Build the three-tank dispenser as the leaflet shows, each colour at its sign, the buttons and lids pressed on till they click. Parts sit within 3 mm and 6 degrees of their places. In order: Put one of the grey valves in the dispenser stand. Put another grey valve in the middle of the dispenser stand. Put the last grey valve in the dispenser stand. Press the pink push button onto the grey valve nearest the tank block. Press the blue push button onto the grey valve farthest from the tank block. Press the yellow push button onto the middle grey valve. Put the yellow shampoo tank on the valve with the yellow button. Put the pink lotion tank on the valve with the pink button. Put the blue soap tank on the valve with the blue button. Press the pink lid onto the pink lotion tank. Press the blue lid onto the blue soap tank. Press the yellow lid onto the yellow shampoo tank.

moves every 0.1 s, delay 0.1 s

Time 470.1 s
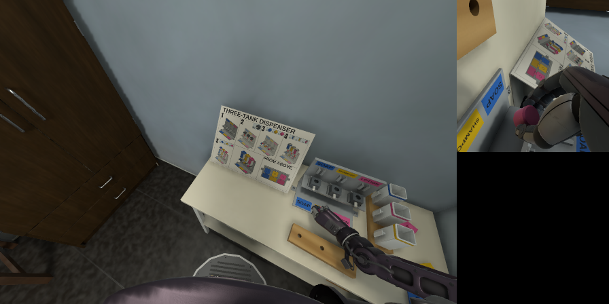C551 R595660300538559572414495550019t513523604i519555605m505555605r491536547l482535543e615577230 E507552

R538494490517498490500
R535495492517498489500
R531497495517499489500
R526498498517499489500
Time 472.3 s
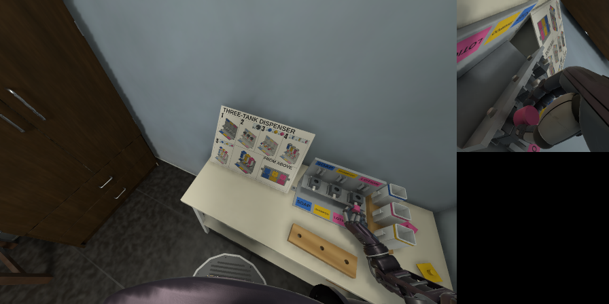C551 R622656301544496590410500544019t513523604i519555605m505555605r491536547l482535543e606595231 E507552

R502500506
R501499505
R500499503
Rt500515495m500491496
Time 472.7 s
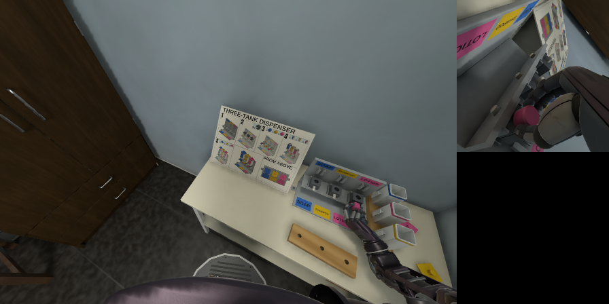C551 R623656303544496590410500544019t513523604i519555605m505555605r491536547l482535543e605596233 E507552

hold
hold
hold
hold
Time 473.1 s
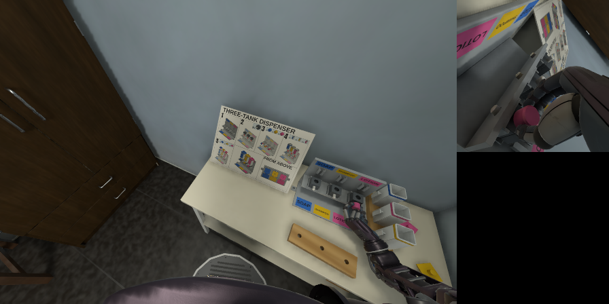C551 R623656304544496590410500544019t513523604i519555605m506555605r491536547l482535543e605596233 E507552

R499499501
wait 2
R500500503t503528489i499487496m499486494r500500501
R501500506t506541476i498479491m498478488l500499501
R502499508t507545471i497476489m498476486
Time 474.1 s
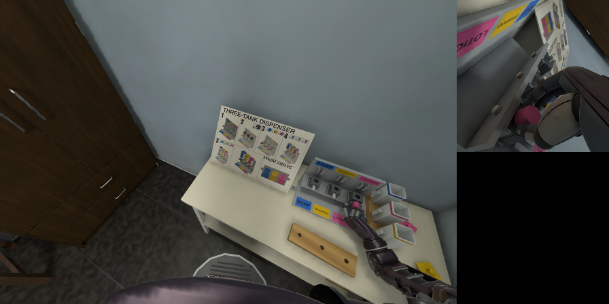C551 R624657306544496590410500544017t512525604i520553604m505554604r492536547l481534544e605597235 E507552

R505498513
hold
hold
R505497512
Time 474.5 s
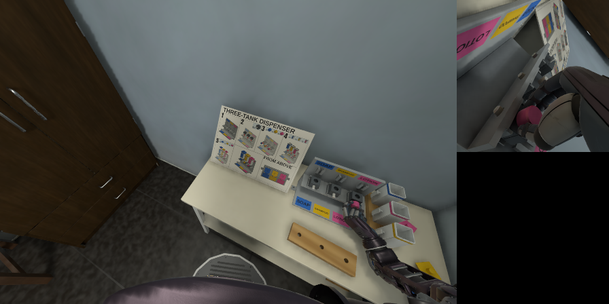C551 R624657306544496590410500544016t511525604i518553604m503554604r492536547l481535543e604597236 E507552

hold
Rt509543473i499478491m501477489r500501500
R503497509t507537480i500482493m501481491l500501500
R501497506t506531486i500486495m501484493r500501499
R500498503t504523491i498490497m501488495
R499499501t503519494i497493498m499490497
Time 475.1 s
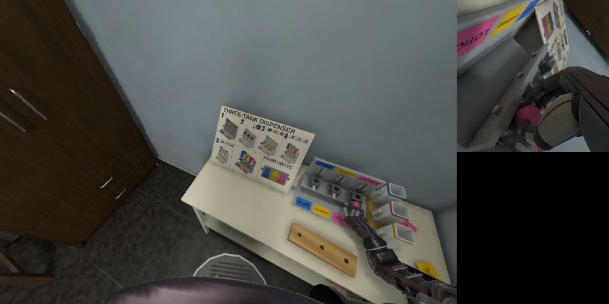C551 R624657306544496590410500544017t512524604i521553604m506555605r492536547l481535543e605597235 E507552

R498498500t502516496i498494499m500492498
R497498498t502514496i499495499m500493498
R498499498t502513497i499495499m500494498r500500501
Rt501512497i499495499
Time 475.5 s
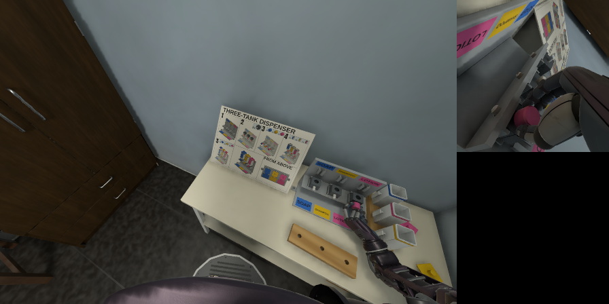C551 R623656304545496589411500545018t512523604i520554605m505555605r492537546l481536543e605596232 E507552

Rt501511497
Ri499496499m500494498
Rt500510497m500495498
hold
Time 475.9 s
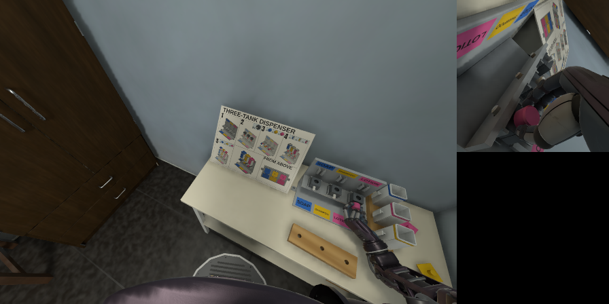C551 R623656303545496589411500545019t512523604i520555605m505555606r492537547l481536543e605596232 E507552

hold
R498499499
Rt500509498
hold
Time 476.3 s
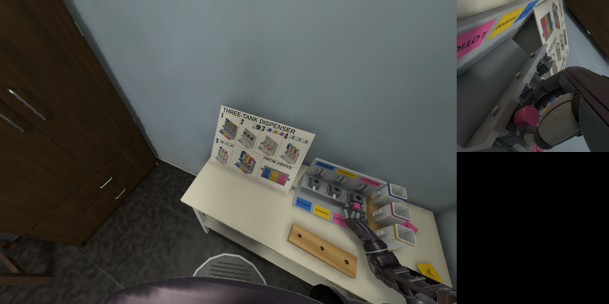C551 R623656303545496589411500545019t512523604i520555605m505555605r492537547l481536543e605596232 E507552

hold
R499499500t500505499i500498499m500498499
R500499501t500501500i500501500m500500501
Rt500498500i500502500m500502500
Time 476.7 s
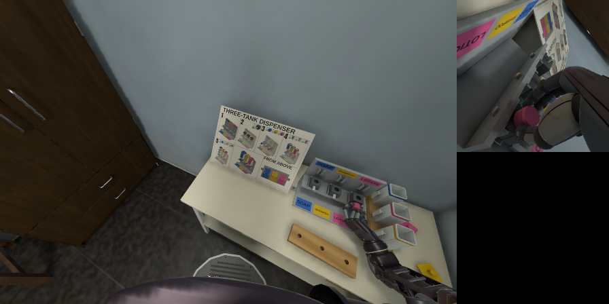C551 R623656303545496589411500545020t512522604i520555605m505555605r492537547l481536543e605596232 E507552

R499500500t500496500i500504500m500504500
Rt500491500i500510500m500509499r500500501l500500501
Ri500508500r500498505l501498504
Rt501495500r500499503l500499503
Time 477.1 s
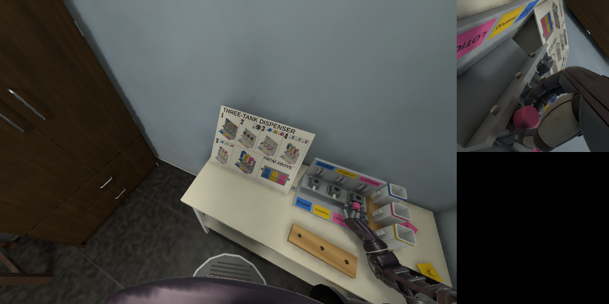C551 R623656303545496589411500545032t512517605i520561605m505561605r492537548l481536543e605596232 E507552

Rm500502500r500498505l501498504
R498499498r500500503l500500502
R494499492
R491498484r500500502l500500501
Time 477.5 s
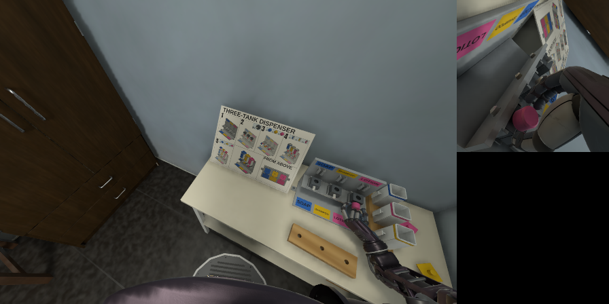C551 R623656303545496589411500545038t513514605i520565605m505565605r492535553l482534547e605596232 E507552

R487493477l500500501e507489481
R486488474500501499500r500499502l501499502e509483476
R491484477498505499500l501499502e511477477
R497483482496510499500e511475482
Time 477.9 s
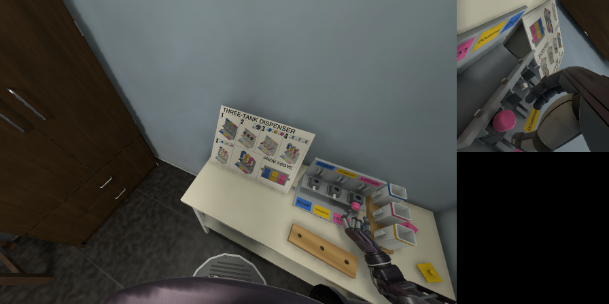C551 R618653294546496589411501546039t513514605i520565605m505565605r492534555l482533549e608591225 E507552

R502487488494515498500e510476489
R506492492493517498500
R508494493492518499500
R509494492491518499500
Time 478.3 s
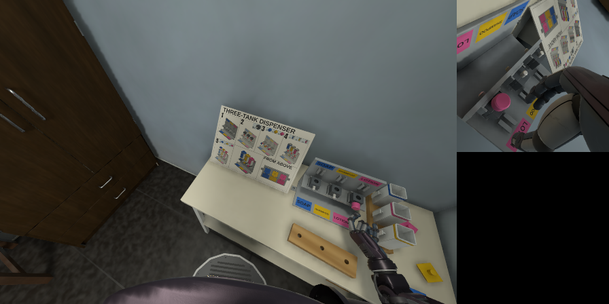C551 R620649288564502577423507563039t513514605i520565605m505565605r492534555l482533550e612581220 E507552

R508494491491518500500
R508494490490518501500
R508494489490518502500
R508495488489517502500
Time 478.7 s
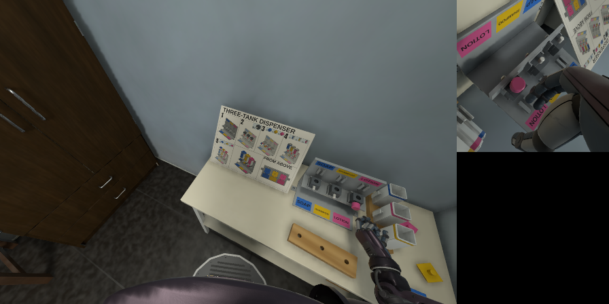C551 R625647284581512557442517579039t513514605i520565605m505565605r492534555l482533550e615574220 E507552

R508495487489517503500
R509495486489517504500
R509495485489517505500
R508495485489516505500
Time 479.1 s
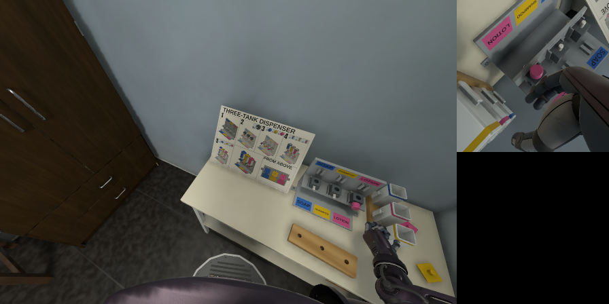C551 R629645277591524534461528588039t513514605i520565605m505565605r492534555l482533550e617566222 E507552

R507496484489516506500
R507497484489516507500
R507497483489515509500
R507497483490515510500
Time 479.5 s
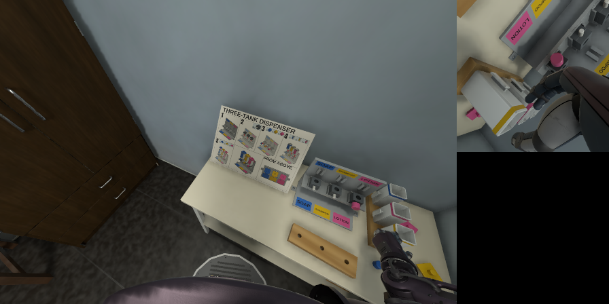C551 R632644269593536508478539589039t513514605i520565605m505565605r492534555l482533550e618559225 E507552

R506497483491515511500
R505498483491514512500
R505499483491513513500
R505500483492513514500
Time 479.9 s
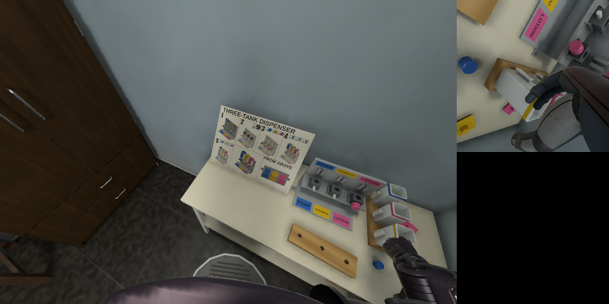C551 R635644261585550485488548587039t513514605i520565605m505565605r492534555l482533550e619549229 E507552

R505502483494513515500
R504503484495512516500
R504504486496511517500
R503504488497510517500
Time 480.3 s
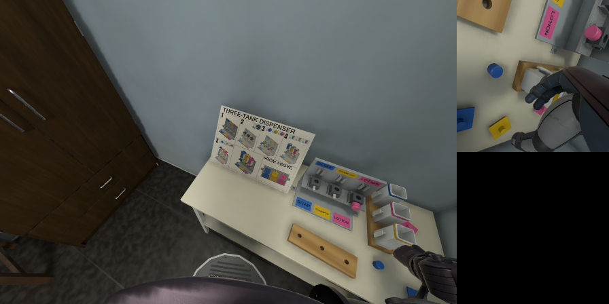C551 R636645254568565466492553585039t513514605i520565605m505565605r492534555l482533550e618540232 E507552

R503506490500509517500
R502508492502509518500
R502510494504508518500
R501511498506507518500
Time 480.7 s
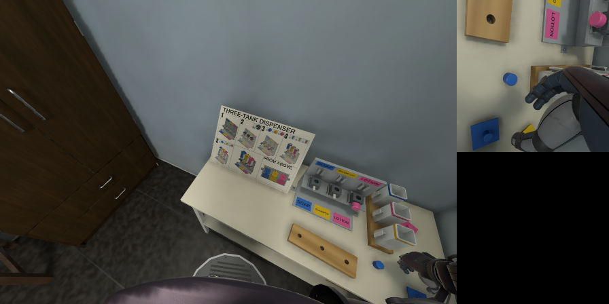C551 R637649249545579459490550586039t513514605i520565605m505565605r492534555l482533550e617537232 E507552

R501513501508506517500
R501515504510506516500
R501517507512505515500
R500518510514504513500
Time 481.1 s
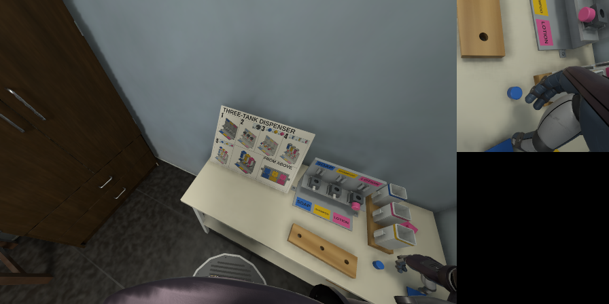C551 R637655250521592467488536592039t513514605i520565605m505565605r492534555l482533550e618542226 E507552

R499519514516504512500
R500520517517504510500
R500519517517504507500
R500518516516504505500
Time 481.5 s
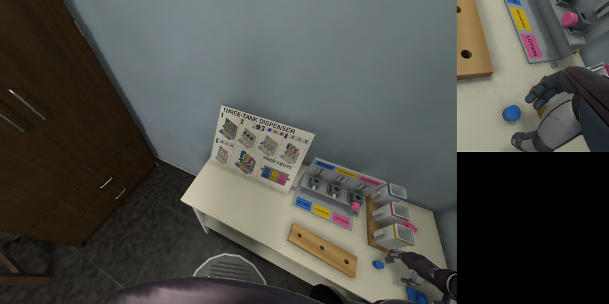C551 R637663256504599488489513599039t513514605i520565605m505565605r492534555l482533550e618555223 E507552

R500511510510503502500
hold
R499500500
R498500500500500500500
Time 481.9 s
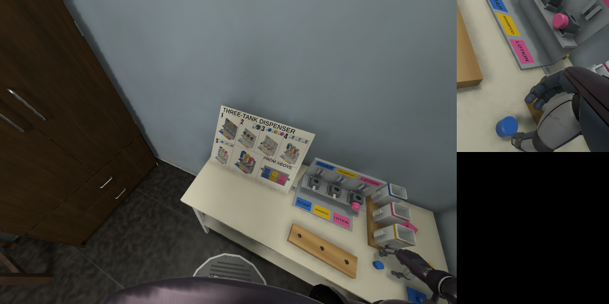C551 R637667260501600500492500600039t513514605i520565605m505565605r492534555l482533550e618563227 E507552

hold
R499501500
R499507499
R499514499500500501500
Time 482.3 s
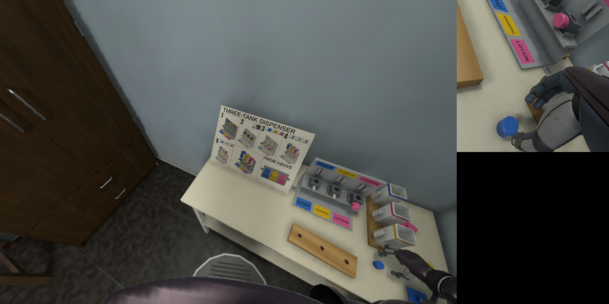C551 R637668260501600500492500600039t513514605i520565605m505565605r492534555l482533550e618563227 E507552

R498518500
R498518500
R499516500
R499512500
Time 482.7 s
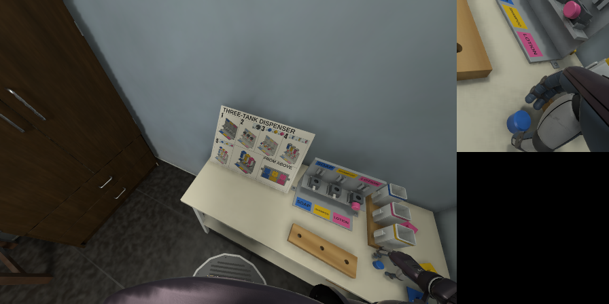C551 R637675259499600500492500600039t513514605i520565605m505565605r492534555l482533550e616570230 E507552

R499509500
R499505501
R499502501
hold
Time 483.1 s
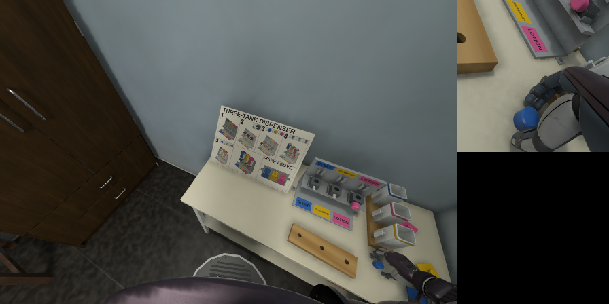C551 R637679260499600500492500600039t513514605i520565605m505565605r492534555l482533550e615575231 E507552

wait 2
Rt500505500i500495500m500495500
hold
Rt500505500i500495500m500495500
Rt500505500i500495500m500495500
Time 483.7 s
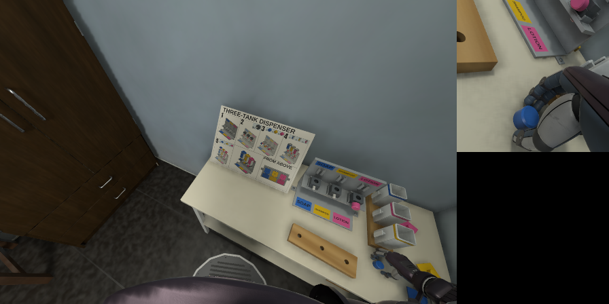C551 R637679259500600500492500600031t513517605i520561605m505561605r492534555l482533550e615575231 E507552

Rt500504500i500495500m500495500
Rt500504500i500495500m500495500
Rt500505500i500495500m500495500
Rt499500500i500494500m500495500
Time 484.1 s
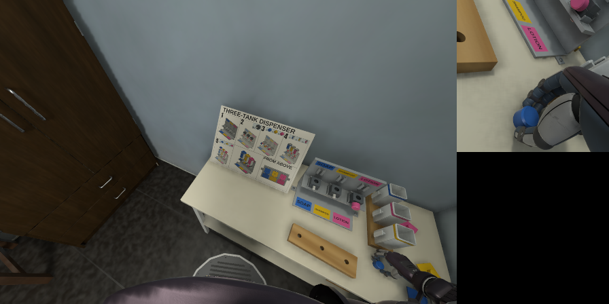C551 R637679259500600500492500600022t513521605i520555606m505556605r492534555l482533550e615575231 E507552

Rt500505499i499498499m500498499
Rt501512497i499496499m500496498r500500498l500500498
Rt502520494i499495498m500495497
Ri499493498m500494497r500500497
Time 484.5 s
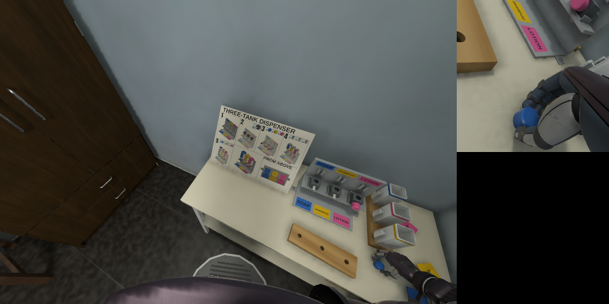C551 R637679260500600500492500600020t513522605i520554605m505555605r492534555l482533549e615575231 E507552

R499498500t501512497i499493498m500493498l501500498
R498496500r500500498
R499492500r500500498l501501498
R499488501r500500498l500500498
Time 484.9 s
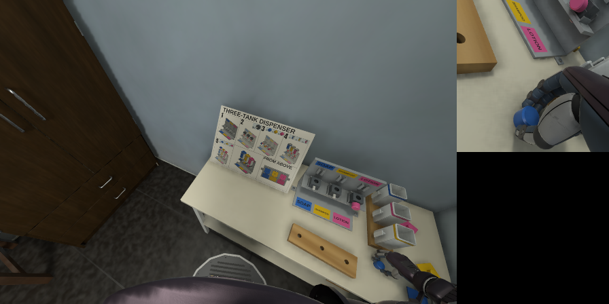C551 R637678259500600500492500600019t513523604i520554605m506555606r492534552l483533547e615574231 E507552

R499484501
R498483500r500500498l500500498
R499486500
R499492500
